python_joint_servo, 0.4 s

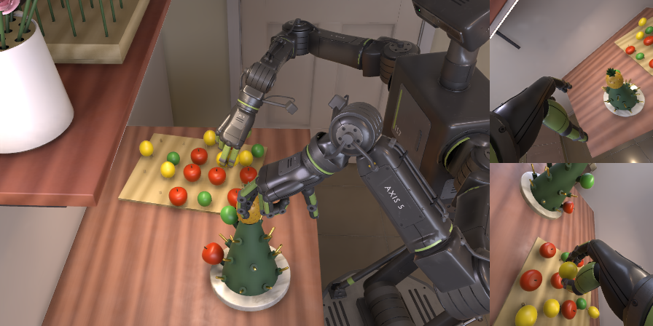R joints 82 52 -78 114 69 -63 3, 498 -149 125, 21 -18 -96, 56 83 -3, 31, tips 15 22 124, 24 68 125, 6 68 125, -10 42 56, -22 42 51. L joints 102 57 -56 99 86 -99 26, 471 280 362, 0 0 -100, -96 26 0, 96, tips 15 11 123, 24 -105 124, 6 -105 125, -10 -40 66, -21 -39 60. Torso joints 404. Base. Camera 623 878 1015, -11 -74 -66, -99 17 -2
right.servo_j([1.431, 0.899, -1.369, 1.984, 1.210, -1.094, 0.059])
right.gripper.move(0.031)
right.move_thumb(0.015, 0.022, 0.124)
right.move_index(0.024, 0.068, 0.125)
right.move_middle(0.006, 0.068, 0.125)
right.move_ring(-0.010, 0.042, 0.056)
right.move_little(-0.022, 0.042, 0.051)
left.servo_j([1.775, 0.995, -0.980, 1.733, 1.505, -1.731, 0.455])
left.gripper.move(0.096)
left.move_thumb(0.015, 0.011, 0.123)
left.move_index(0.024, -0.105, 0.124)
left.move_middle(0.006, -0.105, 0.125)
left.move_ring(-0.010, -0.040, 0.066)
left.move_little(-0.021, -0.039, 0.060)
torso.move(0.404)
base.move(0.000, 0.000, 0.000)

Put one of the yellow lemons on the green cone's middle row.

right.servo_j([1.471, 0.650, -1.405, 2.113, 1.004, -1.256, 0.252])
right.gripper.move(0.016)
right.move_thumb(0.017, 0.042, 0.119)
right.move_index(0.022, 0.056, 0.122)
right.move_middle(0.006, 0.060, 0.122)
right.move_ring(-0.010, 0.043, 0.056)
right.move_little(-0.021, 0.041, 0.052)
left.servo_j([1.775, 0.996, -0.979, 1.734, 1.505, -1.731, 0.455])
left.move_thumb(0.015, 0.012, 0.123)
left.move_index(0.024, -0.106, 0.124)
